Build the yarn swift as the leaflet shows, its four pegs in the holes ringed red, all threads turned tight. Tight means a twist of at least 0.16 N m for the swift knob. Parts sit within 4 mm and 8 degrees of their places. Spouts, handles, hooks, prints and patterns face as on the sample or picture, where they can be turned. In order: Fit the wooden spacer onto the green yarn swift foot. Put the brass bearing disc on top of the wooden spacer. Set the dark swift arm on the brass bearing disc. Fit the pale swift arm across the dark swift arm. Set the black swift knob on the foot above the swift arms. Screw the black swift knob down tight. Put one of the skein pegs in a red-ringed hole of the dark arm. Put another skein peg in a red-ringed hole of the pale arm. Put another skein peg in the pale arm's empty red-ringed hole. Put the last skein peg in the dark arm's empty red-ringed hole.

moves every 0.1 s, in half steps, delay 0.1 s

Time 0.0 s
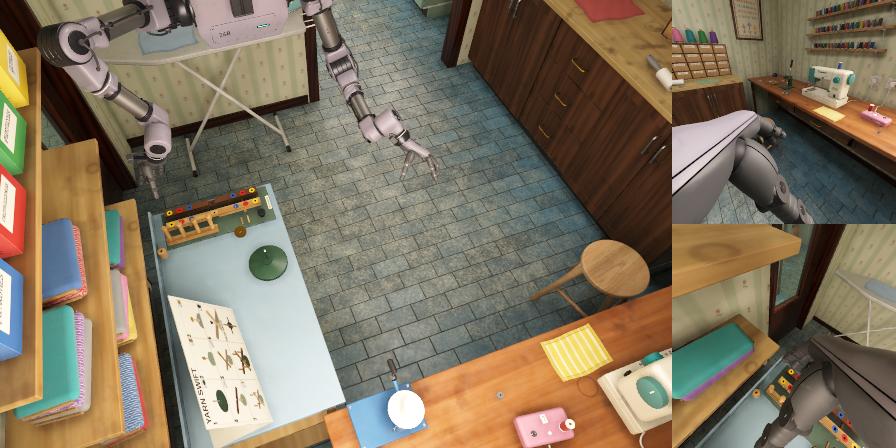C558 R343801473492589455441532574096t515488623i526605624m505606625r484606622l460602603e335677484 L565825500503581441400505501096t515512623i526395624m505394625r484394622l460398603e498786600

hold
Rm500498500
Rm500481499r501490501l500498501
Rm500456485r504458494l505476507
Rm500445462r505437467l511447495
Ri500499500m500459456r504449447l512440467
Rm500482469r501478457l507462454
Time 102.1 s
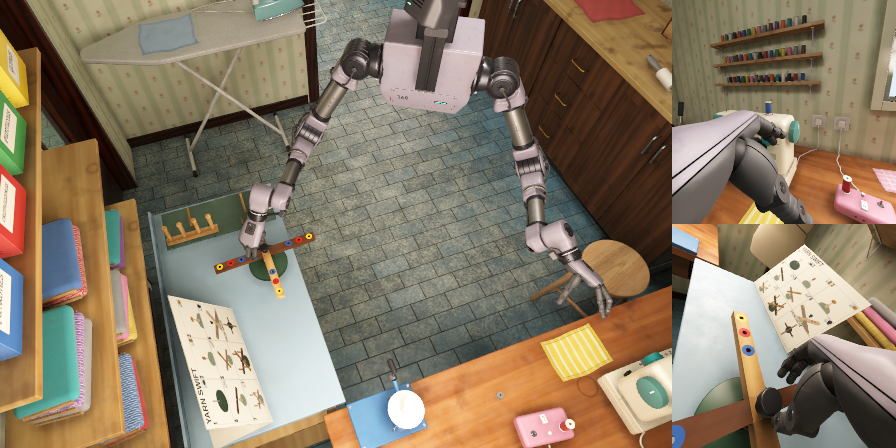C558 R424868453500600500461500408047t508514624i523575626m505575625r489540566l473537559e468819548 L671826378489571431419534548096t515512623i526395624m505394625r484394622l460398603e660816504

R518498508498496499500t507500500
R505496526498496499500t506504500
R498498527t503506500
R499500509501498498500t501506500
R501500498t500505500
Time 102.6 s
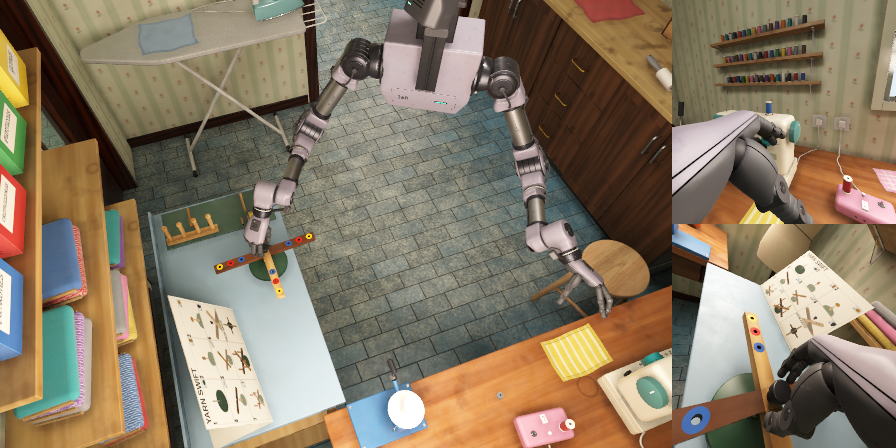C558 R427868456500600500463500407046t516514624i523575626m505575625r489540566l473537559e468819553 L672826378489571431419534548096t515512623i526395624m505394625r484394622l460398603e660816504

Rt499503500
hold
hold
R498502492
R496502486
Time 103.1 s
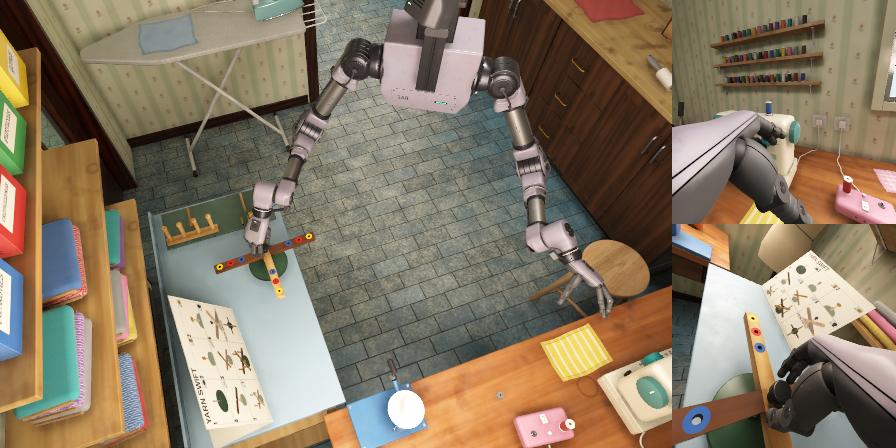C558 R427868456501600500464500407043t515518624i523575626m505575625r489540566l473537559e468819553 L672826378489571431419535548096t515512623i526395624m505394625r484394622l460398603e660816504

R503500483500492500500
R511500481499484502500
R513500478499482502500t501502500
R511500474500482500500
R506500474500482500500t501506500
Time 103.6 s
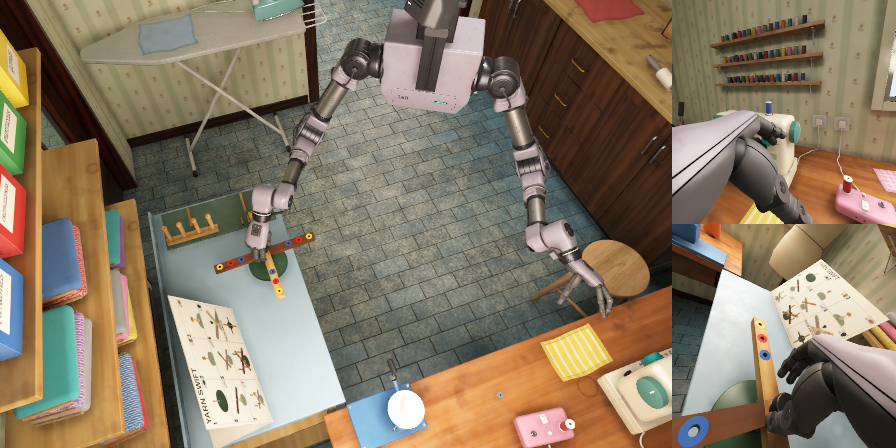C558 R429868451500600500474500403048t514513625i523575626m505575625r489540566l473537559e469819548 L672826378489571431419535548096t515512623i526395624m505394625r484394622l460398603e660816504

R501498475500482500500t501509500
R492498479500482500500t499511499
R484500484499480502500t497512499
R476498490499480502500t495511499
R470498499499480502500
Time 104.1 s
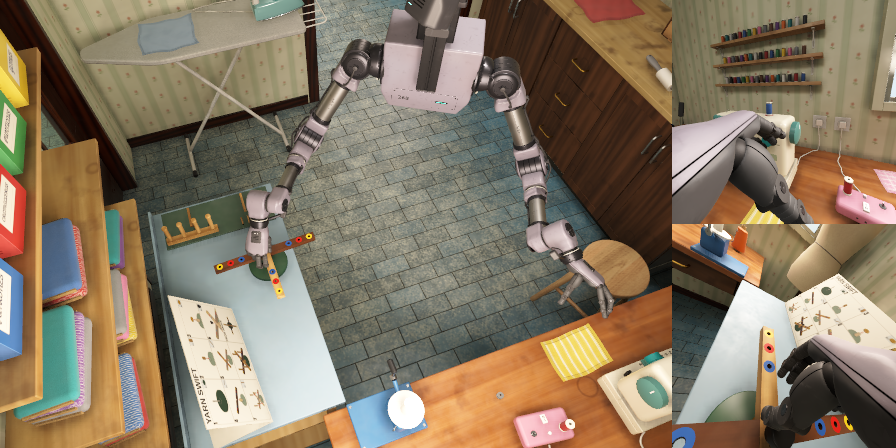C558 R429868445501600500491500400040t522520624i523575626m505575625r489540566l473537559e468818541 L672825378489571431419535548096t515512623i526395624m505394625r484394622l460398603e660816504

R472500509499480502500t492501500
R478504517500480500500t492495500
R488504523500482500500t493491501
R496504526500482500500t495488501
R507504527500480500500t499487501
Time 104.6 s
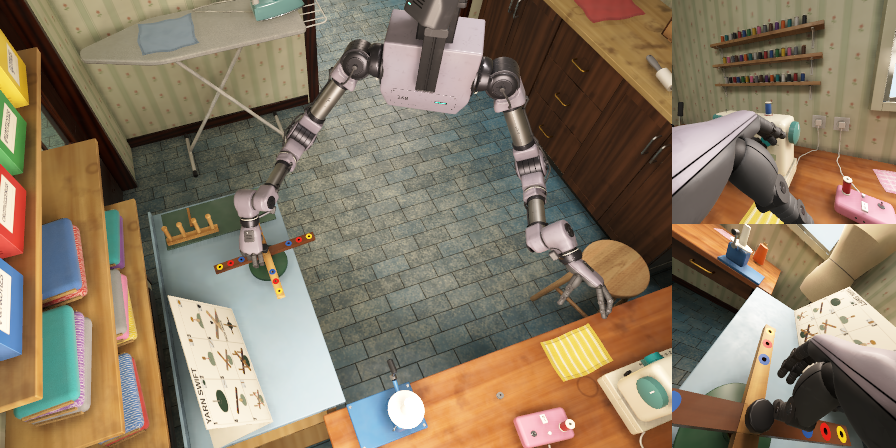C558 R424868447500600499508499400032t511529623i523575626m505575625r489540566l473537559e462814540 L672826378489571431419535548096t515512623i526395624m505394625r484394622l460398603e660816504

R516504524501480498500t501488501
R524504519501482498500t503490501
R528504516501482498500t505493501
R515502523501482498500t507498501
R498498527500484500500t508502501
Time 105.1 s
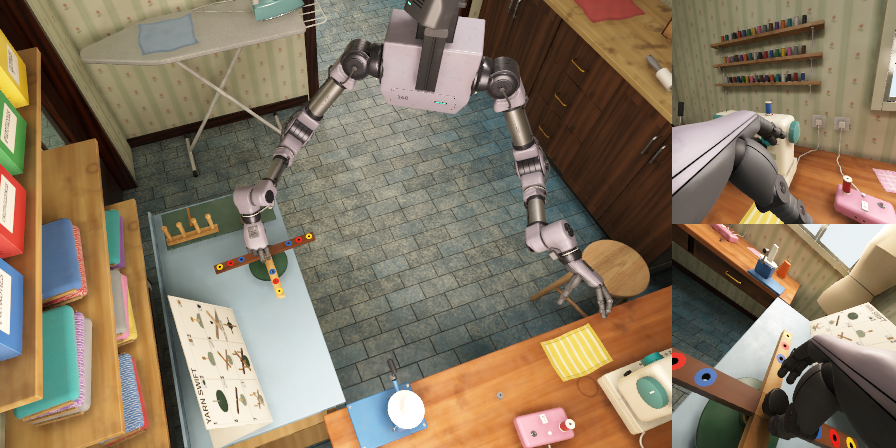C558 R428868453500600500526500404049t510511624i523575626m505575625r489540566l473537559e460813545 L672826378489571431419535548096t515512623i526395624m505394625r484394622l460398603e660816504

R490496517500490500500t504504500
R496498507t501505500
hold
Rt499503500
hold
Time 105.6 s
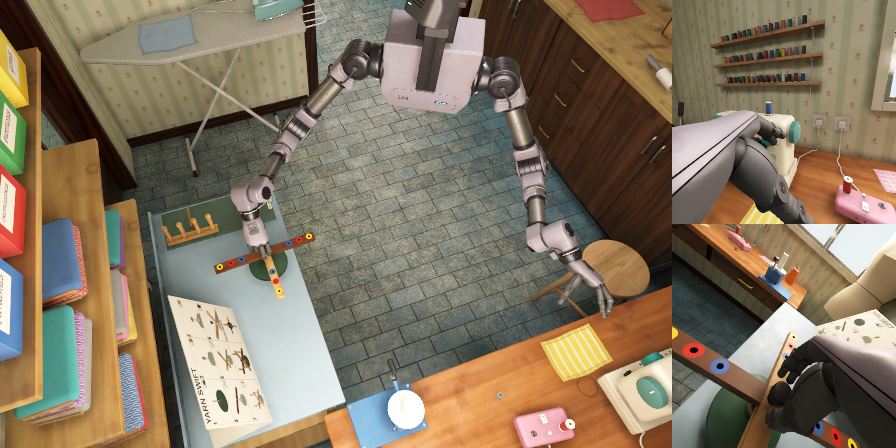C558 R427868456500600500532500405043t515517625i523575626m505575625r489540566l473537559e457811548 L672826378489571431419535548096t515512623i526395624m505394625r484394622l460398603e660816504

hold
R498500499t500502500i500498500m500498500
R498500499500502500500t500505500i499494500m500495500
R498500499t500505500m500495500
Rt500505500i499494500m500495500
R500500500500504500500t500505500i499494500m500495500
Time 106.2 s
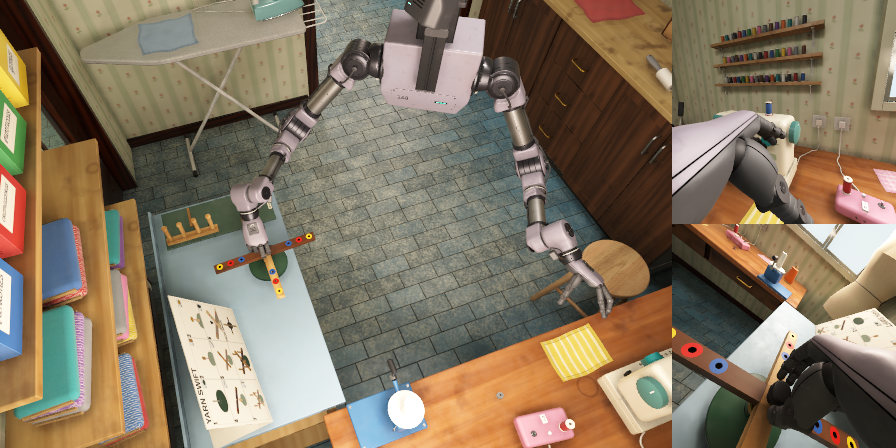C558 R427868456500600500531500405034t515522625i523571626m505571625r489540566l473537559e457811547 L672826378489571431419535548096t515512623i526395624m505394625r484394622l460398603e660816504

R500500500500508500500t500505500i499494500m500495500
R500500500500520500500t500502500i499494500m500495500
R500502500500536500500t500500499i500499500m500495500
R500502500500556500500i500500499m500498500
R499502502502568501500t502515497i499492498m500496498r500500499l500500499
